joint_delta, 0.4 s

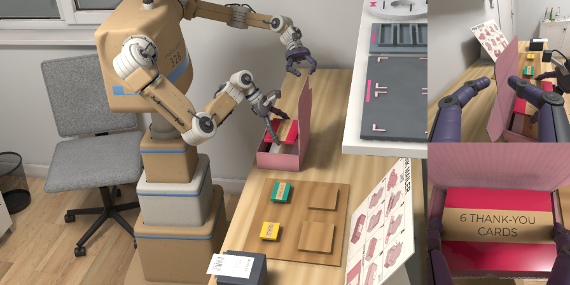R joints 37 8 -68 97 19 -96 145, 459 -77 99, 58 -9 -81, -15 -99 1, 126, tips 0 -83 141, 0 80 142. L joints 61 32 -62 73 -35 29 136, 533 54 263, 24 -95 -20, -97 -23 -8, 24, tips 0 21 146, 0 -20 147. Torso joints 554. Base. Camera 605 -1792 1140, -19 83 -53, 98 16 -11

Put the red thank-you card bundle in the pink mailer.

R503487499487500504500500t500518506i500472508 L500500500499500501500499t500500500i500500500 B500500500
